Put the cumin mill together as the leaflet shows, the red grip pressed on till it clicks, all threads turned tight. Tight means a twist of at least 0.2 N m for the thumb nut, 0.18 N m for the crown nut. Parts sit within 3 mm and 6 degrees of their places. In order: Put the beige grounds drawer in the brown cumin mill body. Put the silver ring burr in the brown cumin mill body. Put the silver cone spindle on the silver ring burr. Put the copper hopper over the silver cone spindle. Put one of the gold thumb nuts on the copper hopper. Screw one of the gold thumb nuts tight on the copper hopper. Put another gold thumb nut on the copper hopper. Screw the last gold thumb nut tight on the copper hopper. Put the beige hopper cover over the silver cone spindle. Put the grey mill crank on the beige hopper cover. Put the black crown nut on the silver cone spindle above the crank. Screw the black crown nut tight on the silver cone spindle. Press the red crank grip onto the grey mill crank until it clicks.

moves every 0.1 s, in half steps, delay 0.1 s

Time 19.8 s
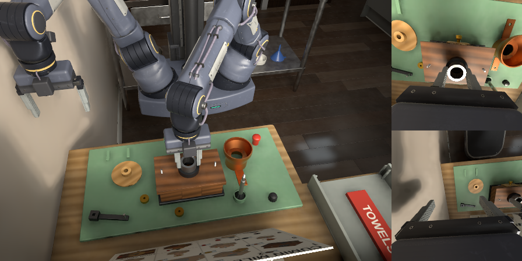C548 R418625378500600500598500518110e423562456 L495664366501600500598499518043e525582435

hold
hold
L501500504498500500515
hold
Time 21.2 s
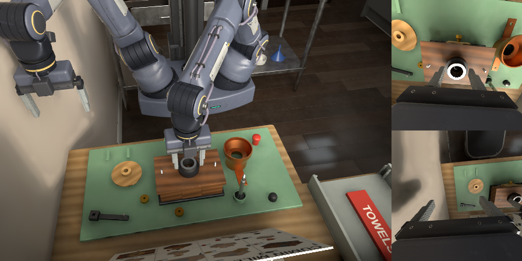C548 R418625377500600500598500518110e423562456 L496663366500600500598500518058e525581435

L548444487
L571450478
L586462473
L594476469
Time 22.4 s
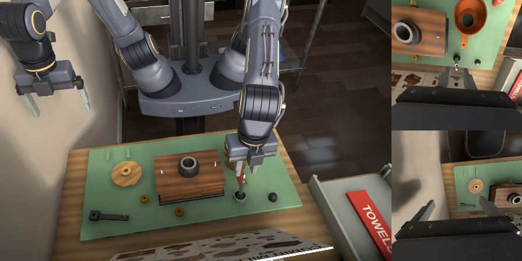C548 R418625378500600500598500518110e423562456 L532655354500600500598500518030e543581431

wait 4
L500516502
L502534502
L502548500
L502554502
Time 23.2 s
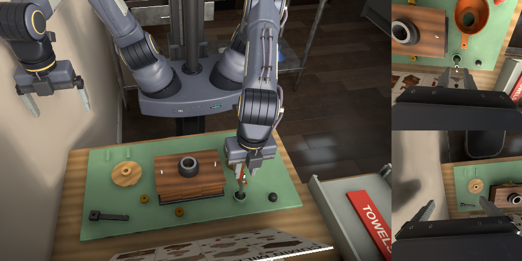C548 R418625378500600500598500518110e423562456 L532659354500600500598500518030e543582430

L500546502
L500532502
L501516504
hold
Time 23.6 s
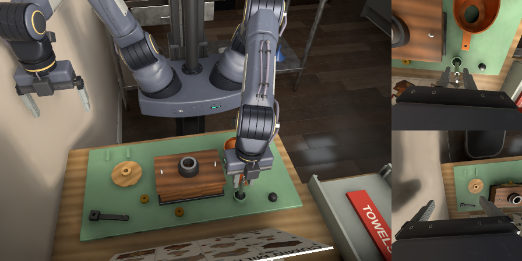C548 R418625377500600500598500518110e423562456 L532669354500600500598500518030e542585427

hold
L502496502500500500470
hold
hold
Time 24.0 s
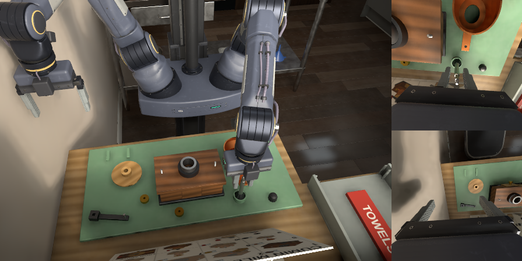C548 R418625378500600500598500518110e423562456 L532670354500600500598500518030e542585427

L500500502
hold
hold
hold
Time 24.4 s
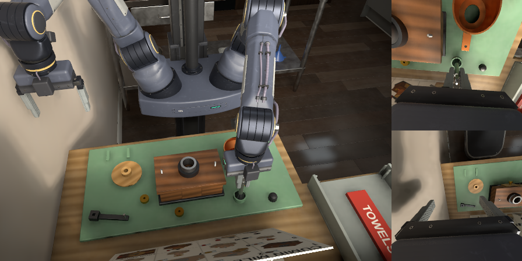C548 R418625378500600500598500518110e423562456 L532670354500600500598500518011e542585427

hold
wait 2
L502480502
L500458502
L495432505
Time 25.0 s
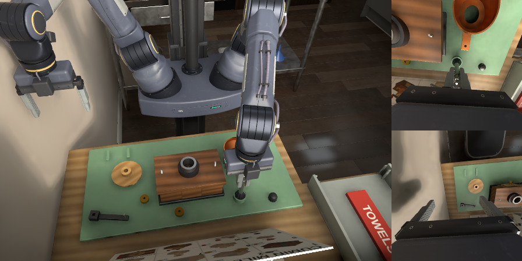C548 R418625377500600500598500518110e423562456 L532667354500600500598500518011e543585428

L487414507
L470412513
L453420520
L436434526
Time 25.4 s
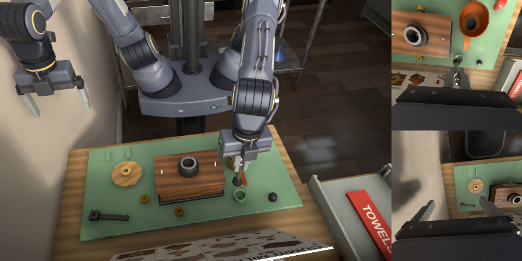C548 R418625378500600500598500518110e423562456 L527650355500600500598500518011e542581432

L426448528
L417460532
L415474533
L419488532
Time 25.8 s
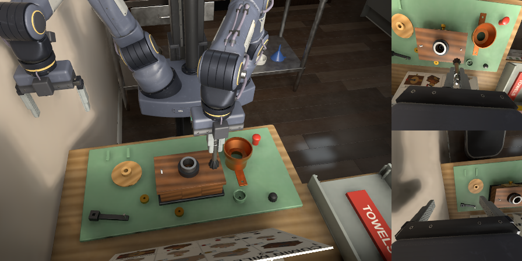C548 R418625378500600500598500518110e423562456 L510640361500600500598500518011e535578436

L428500528
L451510521e469506507
L474514512
L491508506
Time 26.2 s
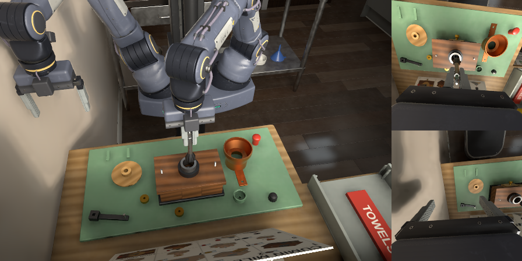C548 R418625378500600500598500518110e423562456 L496640366500600500598500518011e527578438

hold
hold
hold
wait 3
L501512504
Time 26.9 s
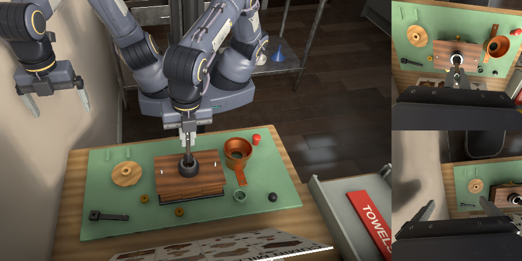C548 R418625378500600500598500518110e423562456 L495641366500600500598500518011e526578438

L501526504
L501528504
L503522503
L502510502
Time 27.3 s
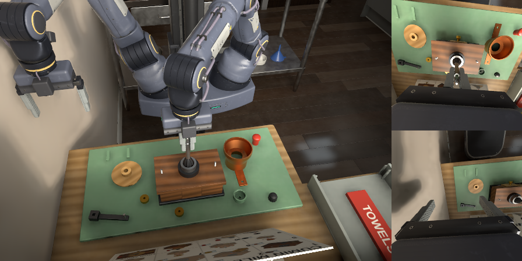C548 R418625377500600500598500518110e423562456 L495647366500600500598500518011e526578438

hold
hold
hold
L503506503
L503514503
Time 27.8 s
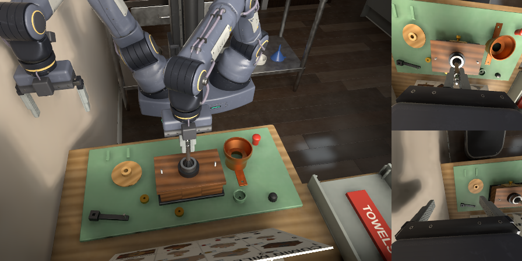C548 R418625378500600500598500518110e423562456 L495648366500600500598500518011e526579438

L500518502
L500514502
L503508503
hold
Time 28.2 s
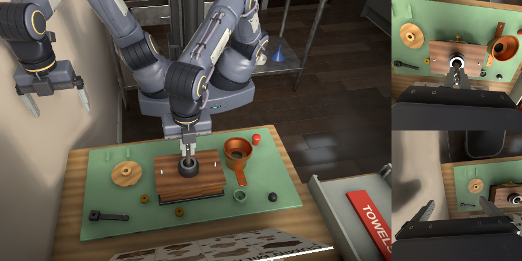C548 R418625377500600500598500518110e423562456 L495652366500600500598500518011e526579437

hold
hold
L500498502500502500517
hold
hold
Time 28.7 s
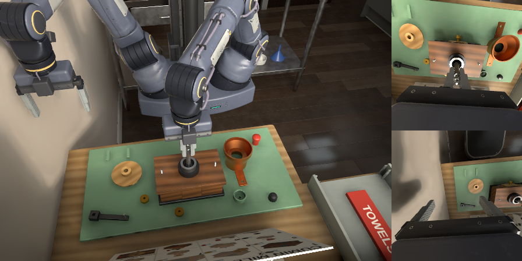C548 R418625378500600500598500518110e423562456 L495652366500600500598500517013e526579437

hold
hold
hold
L503490503
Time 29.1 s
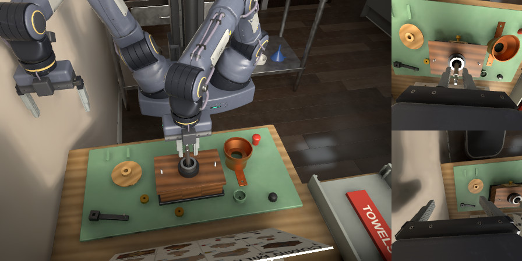C548 R418625378500600500598500518110e423562456 L495652366500600500598500517028e526579437

L503474503
L500456502
L500444502
L501442504
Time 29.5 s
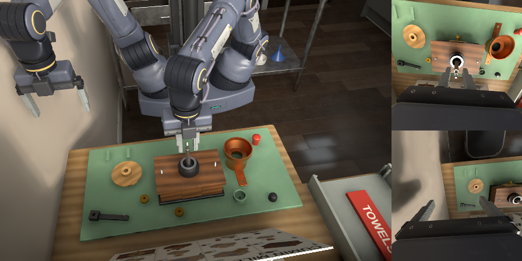C548 R418625378500600500598500518110e423562456 L495645366500600500598500517028e526579438

L503458503
L502474502
hold
hold
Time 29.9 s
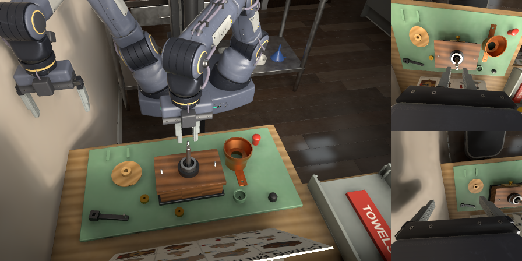C548 R418625378500600500598500518110e423562456 L495637366500600500598500517028e527578438

hold
hold
L510488508500510500540
L521480514500524500540
